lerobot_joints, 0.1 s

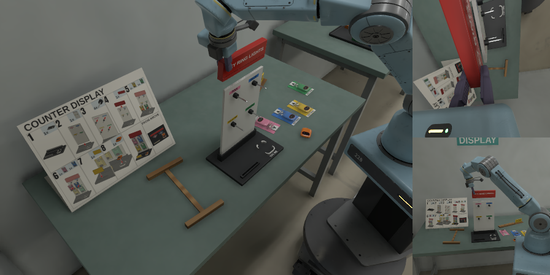R joints 3 43 -49 71 -14 100 -99, 537 -299 386, -23 -12 -97, -37 93 -2, 20. Torso joints 530. Base. Camera 897 359 850, -29 -65 -70, -91 41 0
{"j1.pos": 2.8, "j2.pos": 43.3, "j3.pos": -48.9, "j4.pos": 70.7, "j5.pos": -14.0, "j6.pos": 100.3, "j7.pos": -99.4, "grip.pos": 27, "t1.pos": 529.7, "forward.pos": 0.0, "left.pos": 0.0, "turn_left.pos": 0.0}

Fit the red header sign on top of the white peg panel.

{"j1.pos": 2.6, "j2.pos": 43.2, "j3.pos": -49.0, "j4.pos": 71.1, "j5.pos": -14.0, "j6.pos": 100.0, "j7.pos": -99.2, "grip.pos": 0, "t1.pos": 529.7, "forward.pos": -0.2, "left.pos": 0.0, "turn_left.pos": 0.0}
